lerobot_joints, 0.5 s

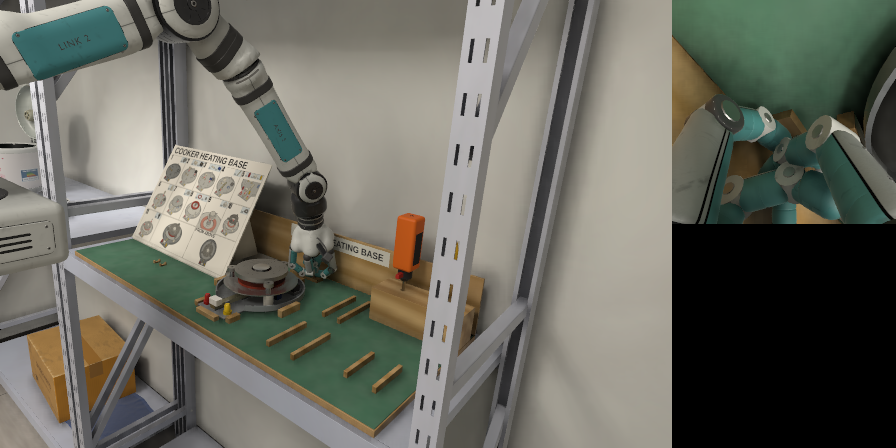R joints 9 57 86 20 22 -122, 721 -67 28, 29 8 -95, -11 99 5, 4, tips 0 -6 132, -13 4 113, 7 9 133, -7 11 134, 21 7 87. Torso joints 839. Base. Camera -56 -703 451, 77 58 -28, 62 -78 6
{"j1.pos": 8.6, "j2.pos": 56.6, "j3.pos": 86.2, "j4.pos": 19.8, "j5.pos": 22.2, "j6.pos": -121.8, "grip.pos": 3, "thumb_x.pos": 0.0, "thumb_y.pos": -6.0, "thumb_z.pos": 132.3, "index_x.pos": -13.3, "index_y.pos": 4.2, "index_z.pos": 113.4, "middle_x.pos": 7.0, "middle_y.pos": 9.4, "middle_z.pos": 133.2, "ring_x.pos": -7.4, "ring_y.pos": 10.5, "ring_z.pos": 134.5, "little_x.pos": 21.4, "little_y.pos": 6.7, "little_z.pos": 87.2, "t1.pos": 839.0, "forward.pos": 0.0, "left.pos": 0.0, "turn_left.pos": 0.0}

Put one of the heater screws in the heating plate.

{"j1.pos": 8.7, "j2.pos": 55.3, "j3.pos": 87.0, "j4.pos": 19.4, "j5.pos": 22.6, "j6.pos": -121.5, "grip.pos": 0, "thumb_x.pos": 0.0, "thumb_y.pos": -3.3, "thumb_z.pos": 130.9, "index_x.pos": -15.4, "index_y.pos": 4.7, "index_z.pos": 109.8, "middle_x.pos": 6.1, "middle_y.pos": 8.8, "middle_z.pos": 132.4, "ring_x.pos": -6.0, "ring_y.pos": 8.9, "ring_z.pos": 133.3, "little_x.pos": 20.5, "little_y.pos": 6.3, "little_z.pos": 90.9, "t1.pos": 839.0, "forward.pos": 0.0, "left.pos": 0.0, "turn_left.pos": 0.0}
